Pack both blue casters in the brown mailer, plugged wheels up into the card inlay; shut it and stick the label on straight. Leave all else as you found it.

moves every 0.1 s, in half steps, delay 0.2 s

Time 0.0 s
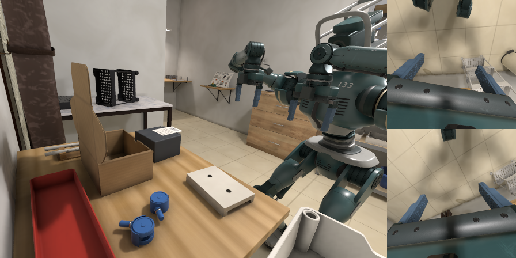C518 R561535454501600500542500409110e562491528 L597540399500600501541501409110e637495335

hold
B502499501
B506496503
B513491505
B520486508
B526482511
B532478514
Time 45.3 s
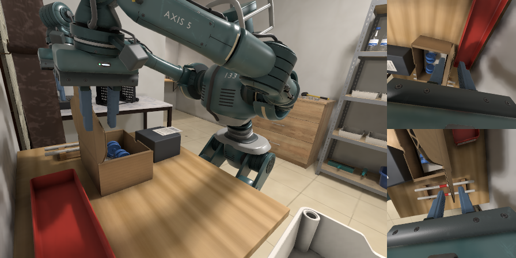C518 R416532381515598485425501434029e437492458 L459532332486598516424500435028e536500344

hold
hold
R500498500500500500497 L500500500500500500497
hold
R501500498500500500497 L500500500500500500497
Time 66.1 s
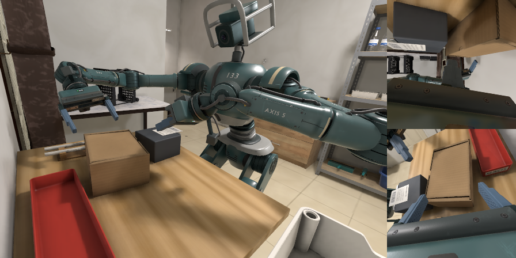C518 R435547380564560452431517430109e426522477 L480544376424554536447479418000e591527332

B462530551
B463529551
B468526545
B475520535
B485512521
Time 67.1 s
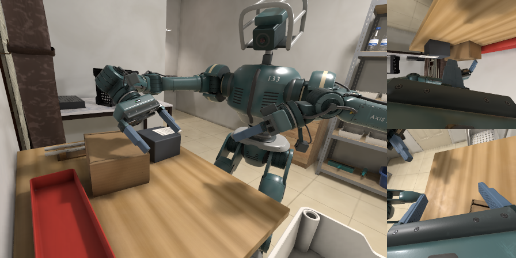C518 R486547360573560467448517416109e457522452 L530544366417553518467479408000e651527350

hold
R490492503501502502495 L492498506497502503500
R478480508500506503477 L486496514494504505510
R456462513498514507500 L470494527486506509507
R436450519499520511463 L457490539480508511505
R406452528500524513500 L439486555472512516500
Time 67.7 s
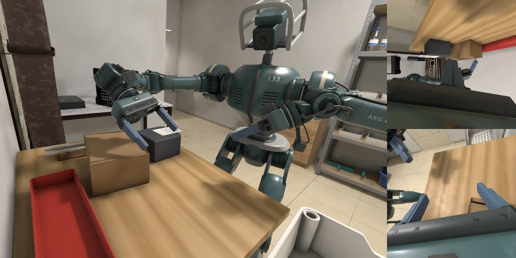C518 R484545361572561466447516417099e456521453 L529544367417552518466476409004e649527349

R386468535499526514460 L427484566465514521504
R374488539497530513466 L418484576462516523500
R377502539497530513460 L417486582461516525505
R393524534497526513466 L421496586458514524500
R415542526497522513469 L426506590456514526505
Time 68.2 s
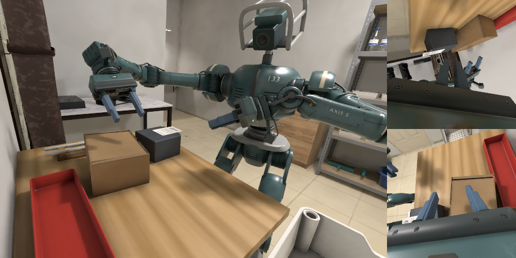C518 R459536368555567451428508431054e451515465 L513540382411543515462448423012e630531345

R442542517499516508500 L432516593456512526500
R462528511499510506500 L439522589455510524504e404550535
R483512504 L468532571457508523500e440548534
R496504501500502500500 L497544549458506522500e483552527
L520550525466504518500
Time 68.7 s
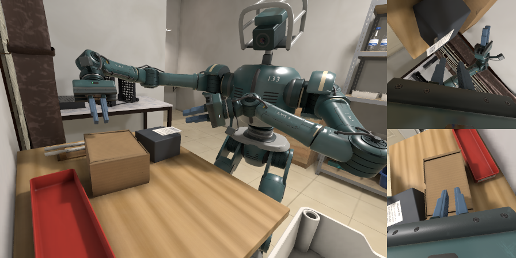C518 R439543374540570441417501444015e450517473 L495542404405529512469419450026e601544350

L526546510473504514500
L510532502484502508500
R500500500 L491518502493500504503
L486508501
hold
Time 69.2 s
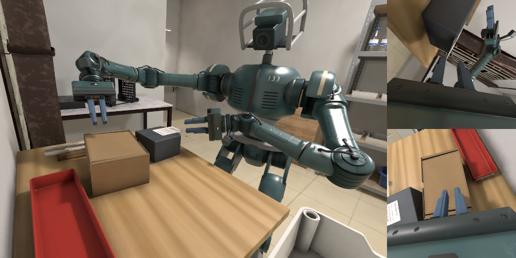C518 R438544375539570441416500445014e450518474 L496553413402517509482404480026e603555355

hold
hold
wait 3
L494500499498502501500
L484502500
L477504501
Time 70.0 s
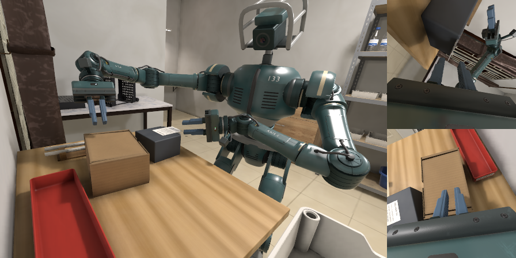C518 R438544375539570441416500445014e450518474 L494554413402516509482403481029e602556356

L474504503
L476502502
L481502502
L488502502
hold
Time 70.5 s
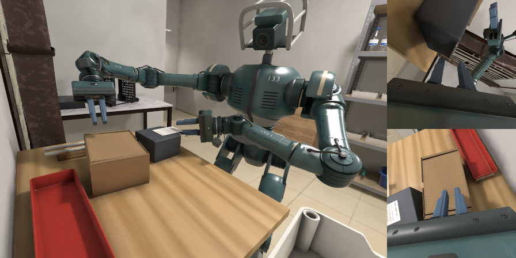C518 R438544375539570441416500445014e450518474 L488555413402516509483403482029e598556357

hold
L503500500500500500497
hold
L500500500500500500497
hold
